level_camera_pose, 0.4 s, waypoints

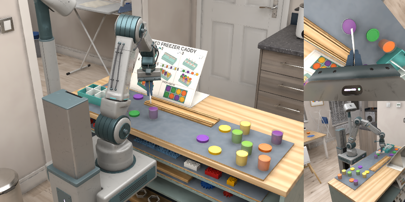R -30 805 1714, 1 100 -1, -100 1 -8, 3. Base. Camera 910, -1 44 90, 100 2 0
R493701679501600499400501492003 B500500500

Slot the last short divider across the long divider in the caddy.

R459701697500600499407501537000
